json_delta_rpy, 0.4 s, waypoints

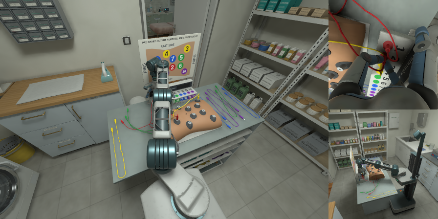R 692 -111 982, -6 -12 -99, 86 -51 1, 4, tips 0 -10 156, 108 0 151, 0 13 157, -108 0 150. Base. Camera 14 132 1570, 65 -27 -71, -38 -93 0

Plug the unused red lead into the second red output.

{"arm": {"position": {"x": 0.1, "y": 1.3, "z": -13.5}, "rotation": {"roll": 0.1, "pitch": 0.3, "yaw": 0.1}, "grip": 0.00, "thumb": {"thumb_x": 0.0, "thumb_y": 28.0, "thumb_z": -20.7}, "index": {"index_x": -9.6, "index_y": 0.0, "index_z": 5.1}, "middle": {"middle_x": 0.0, "middle_y": -43.5, "middle_z": -37.7}, "ring": {"ring_x": 9.6, "ring_y": 0.0, "ring_z": 5.1}}}
